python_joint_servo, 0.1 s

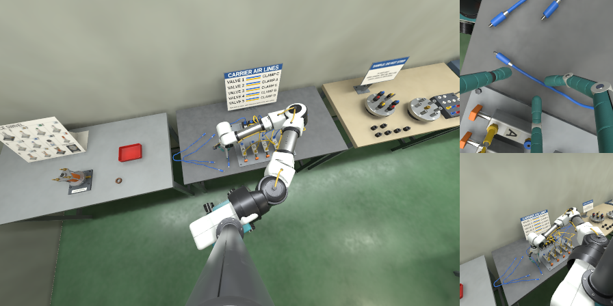R joints 88 56 -115 132 73 -71 98, 408 -200 89, -4 1 -100, 94 -33 -4, 45, tips 0 -47 199, 17 10 199, -17 10 199. Torso joints 501. Base. Head -28 69. Camera 26 -35 1140, 32 -16 -93, -46 -89 0
arm.servo_j([1.540, 0.983, -2.014, 2.302, 1.266, -1.239, 1.704])
arm.gripper.move(0.045)
arm.move_thumb(0.000, -0.047, 0.199)
arm.move_index(0.017, 0.010, 0.199)
arm.move_middle(-0.017, 0.010, 0.199)
torso.move(0.501)
base.move(0.000, 0.000, 0.000)
head.move(-0.482, 1.200)

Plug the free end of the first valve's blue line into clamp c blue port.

arm.servo_j([1.509, 0.979, -2.016, 2.309, 1.240, -1.228, 1.801])
arm.move_index(0.018, 0.010, 0.199)
arm.move_middle(-0.016, 0.011, 0.199)
